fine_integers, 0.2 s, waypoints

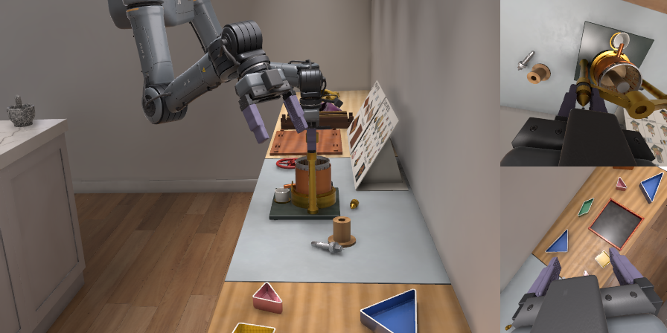R 407 -597 475, 39 -38 -84, -70 -72 0, 94. L 447 77 254, 0 0 -100, -4 100 0, 28. Base. Camera 496 -1702 758, -13 94 -30, 99 12 -5
40673,-59660,47548,26194,-10593,7735,9400,44691,7749,25400,-579,31409,-5,2764,0,0,0

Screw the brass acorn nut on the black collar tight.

40662,-59666,47545,26196,-10592,7733,9400,44670,7743,25400,1664,31377,4,4041,8,3,0
